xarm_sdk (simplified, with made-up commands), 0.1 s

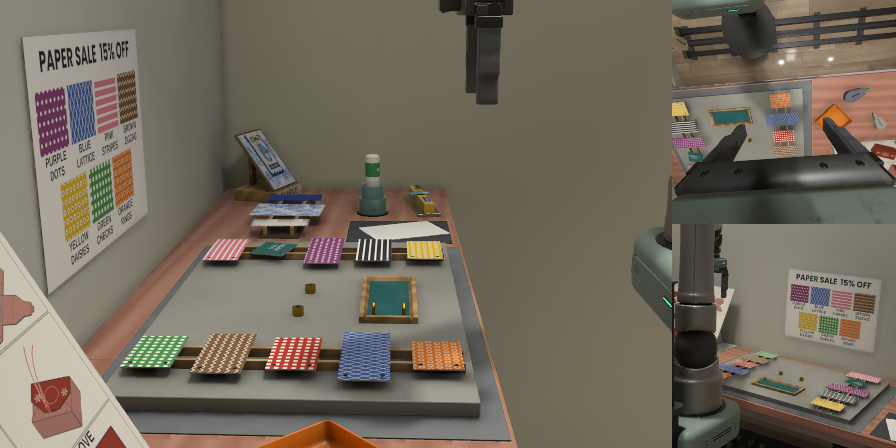R 395 241 343, 0 0 -100, 0 100 0, 110. Base. Camera 490 1142 422, 6 -97 -24, -100 -6 -1
arm.set_servo_cartesian([395.1, 240.8, 342.9, 180.0, 0.0, 180.0])
arm.set_gripper_position(850)
base.move(0.0, 0.0, 0.0)

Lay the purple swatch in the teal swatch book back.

arm.set_servo_cartesian([399.6, 229.6, 336.9, 180.0, 0.0, 177.5])
arm.set_gripper_position(541)
base.move(0.0, 0.3, 0.0)
